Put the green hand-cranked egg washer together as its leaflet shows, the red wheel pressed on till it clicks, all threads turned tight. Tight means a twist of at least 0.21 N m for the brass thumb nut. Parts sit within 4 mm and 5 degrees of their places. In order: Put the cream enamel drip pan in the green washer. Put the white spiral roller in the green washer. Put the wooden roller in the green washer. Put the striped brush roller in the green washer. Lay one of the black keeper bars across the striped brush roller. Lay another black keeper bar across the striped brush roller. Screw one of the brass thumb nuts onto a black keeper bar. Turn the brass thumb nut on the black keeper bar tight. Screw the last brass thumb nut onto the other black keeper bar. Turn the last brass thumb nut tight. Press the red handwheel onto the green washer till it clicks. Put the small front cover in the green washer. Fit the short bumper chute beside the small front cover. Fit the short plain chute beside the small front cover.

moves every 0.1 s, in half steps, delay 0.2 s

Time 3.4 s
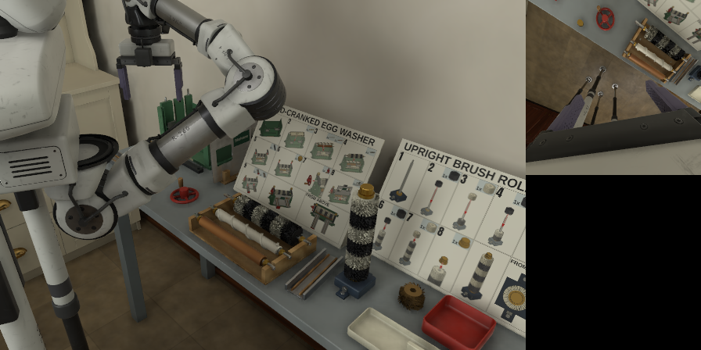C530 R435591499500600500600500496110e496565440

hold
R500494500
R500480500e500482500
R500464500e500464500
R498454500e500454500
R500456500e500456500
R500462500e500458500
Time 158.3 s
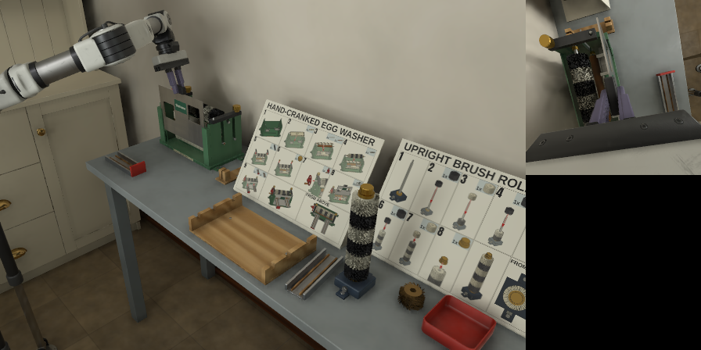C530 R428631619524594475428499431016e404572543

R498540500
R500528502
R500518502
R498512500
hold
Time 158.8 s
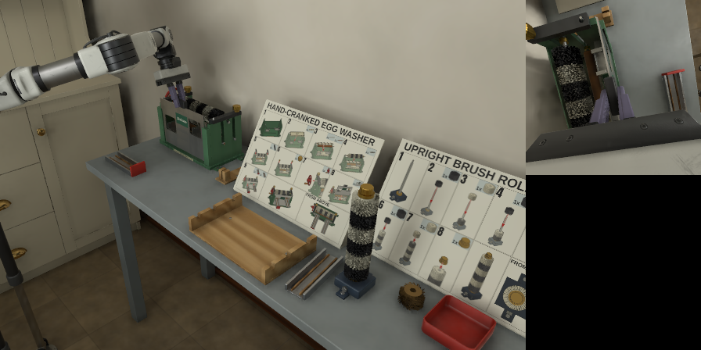C530 R428642619524594474428499431016e406577544

hold
R500500502500500500500
hold
R500498500
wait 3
R498500500500500500540
R500500500500500500540
R500500500500500500540
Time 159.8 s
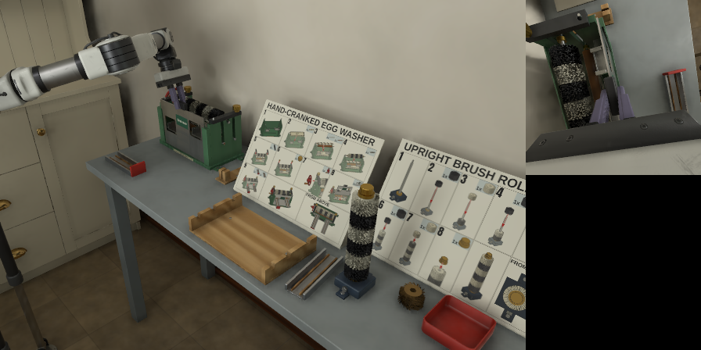C530 R428642618523594475428500431016e406577543

R500500500500500500540
R500500500500500500535
hold
hold
hold
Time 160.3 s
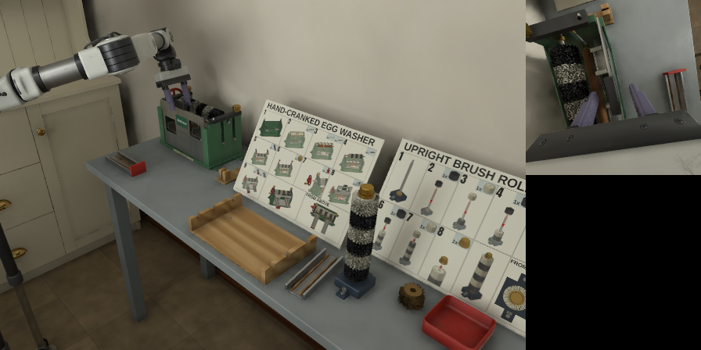C530 R428642619523594475428500431056e406577543

hold
hold
R495484505
R487468511502500500500
R474450513517498506500
R461444508535496510500
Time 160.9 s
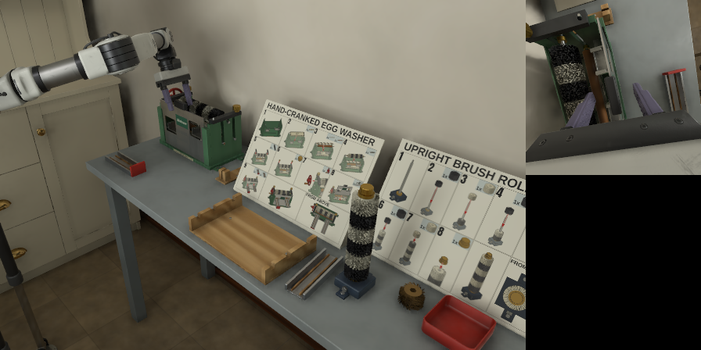C530 R427640619523594475428500431068e405575544

R447464488549496508500
R433492470556494502500
R425516455544494501500
R422536445526496503500
R424552441511496511500
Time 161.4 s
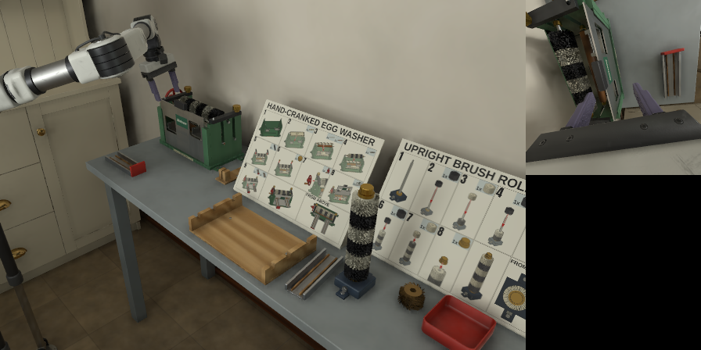C530 R414632616520597513430523432068e407575515

R426564443503496523500
R428572447504494535500e499578441
R429578454505494545500e495594435
R432584464510492552500
R439588473515494548500
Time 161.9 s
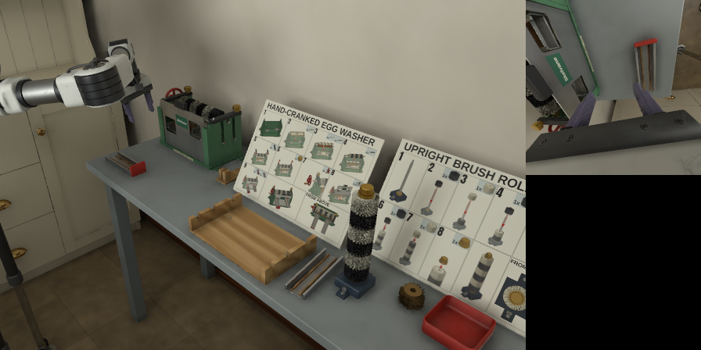C530 R394648601500598522429516431068e406592497

R453584485512496536500
R466578494508498521500
R480558500
R490536503502500502500
R496516502
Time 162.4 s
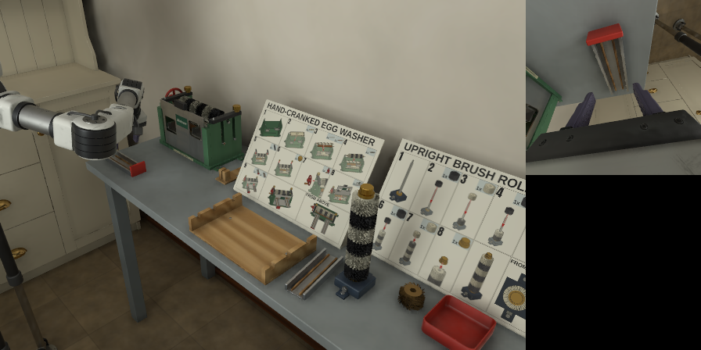C530 R381670596468590530430499429068e402613488

R500506500
hold
hold
hold
R498510504
R493522507
